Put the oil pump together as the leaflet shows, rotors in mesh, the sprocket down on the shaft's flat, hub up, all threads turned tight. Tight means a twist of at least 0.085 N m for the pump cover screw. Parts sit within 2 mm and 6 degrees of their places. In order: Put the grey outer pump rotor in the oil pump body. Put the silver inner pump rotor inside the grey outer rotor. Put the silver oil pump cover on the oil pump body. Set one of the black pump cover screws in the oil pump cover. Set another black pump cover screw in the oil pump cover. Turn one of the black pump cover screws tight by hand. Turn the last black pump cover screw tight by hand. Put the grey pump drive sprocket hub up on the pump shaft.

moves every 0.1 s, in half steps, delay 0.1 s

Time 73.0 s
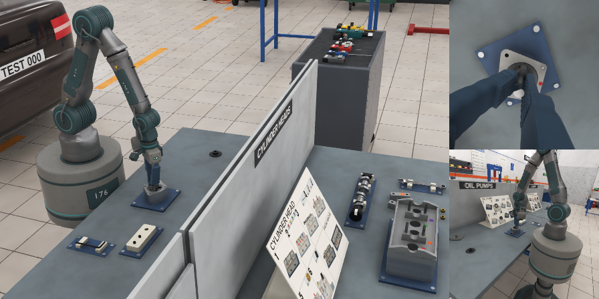C527 R424746666498600501452499588012e385598687

hold
hold
hold
R499498502
R500502500499500502500
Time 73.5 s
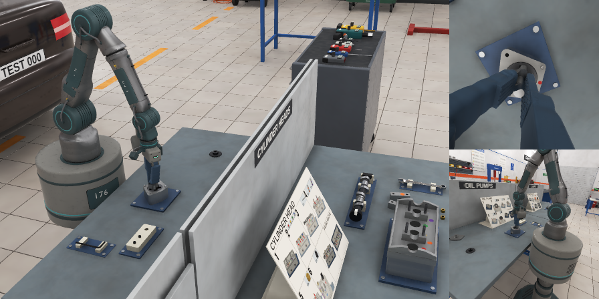C527 R424745666498600501452498588012e384598687

R500504500
R499506502
R497506501
R497508501
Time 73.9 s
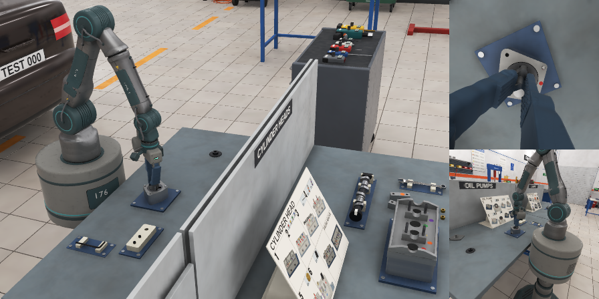C527 R424746666497600500452499588012e386598687

R497510501
R498498499500500500500
hold
hold
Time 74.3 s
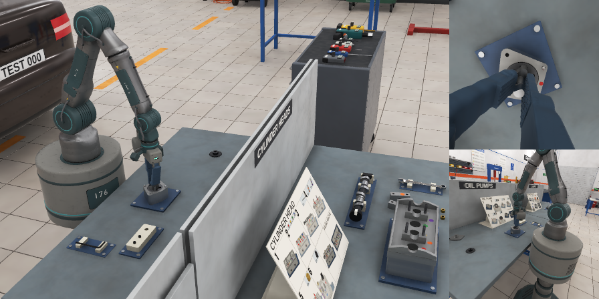C527 R424746666498600500452499588012e386598687

R496498503
hold
hold
R497494501502500501500
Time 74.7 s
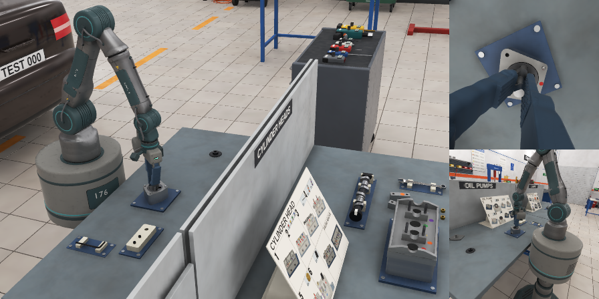C527 R424746666498600500452499588012e386598687

R497490501
R498488499
R497490501
hold
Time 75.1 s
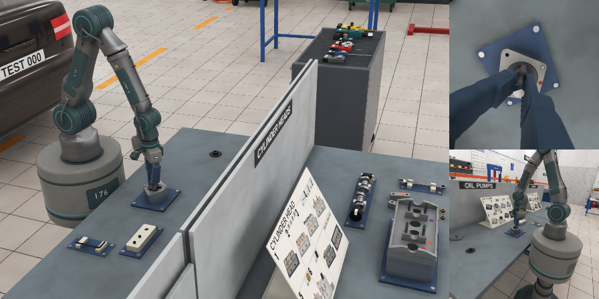C527 R424745666497600501452498588012e384598687

hold
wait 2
R496500498501502498500
R496502498
R496506500
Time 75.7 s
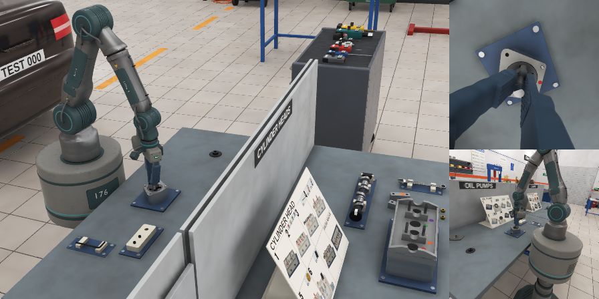C527 R423745666498600501453498588012e385598687

R497506501498500499500
R499508502
R499510502
R499514502
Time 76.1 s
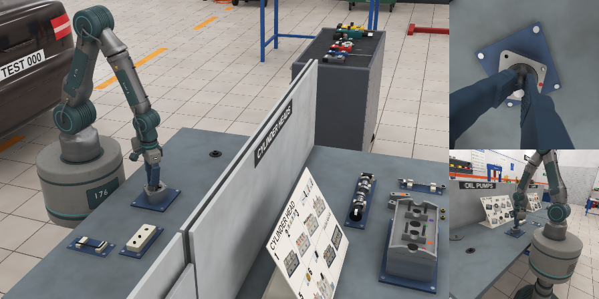C527 R423747666498600500453500588012e386598686

R498498499
hold
R497498501
R496498503
